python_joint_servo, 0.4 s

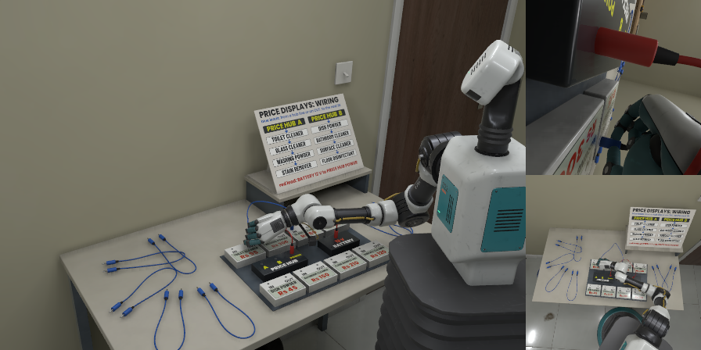R joints -8 36 108 36 -25 -68, 509 -393 46, 76 -43 -49, 53 85 7, 0, tips 16 36 106, 18 56 108, 7 45 63, -10 43 56, -22 41 51. Torso joints 351. Base. Camera 565 958 899, -7 -90 -42, -100 7 2
arm.servo_j([-0.145, 0.629, 1.877, 0.621, -0.434, -1.191])
arm.gripper.move(0.000)
arm.move_thumb(0.016, 0.036, 0.106)
arm.move_index(0.018, 0.056, 0.108)
arm.move_middle(0.007, 0.045, 0.063)
arm.move_ring(-0.010, 0.043, 0.056)
arm.move_little(-0.022, 0.041, 0.051)
torso.move(0.351)
base.move(0.000, 0.000, 0.000)

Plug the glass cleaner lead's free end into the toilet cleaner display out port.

arm.servo_j([-0.145, 0.628, 1.876, 0.623, -0.444, -1.191])
arm.move_thumb(0.021, 0.060, 0.089)
arm.move_index(0.024, 0.032, 0.089)
arm.move_middle(0.007, 0.045, 0.062)
arm.move_ring(-0.010, 0.042, 0.056)
arm.move_little(-0.021, 0.041, 0.051)
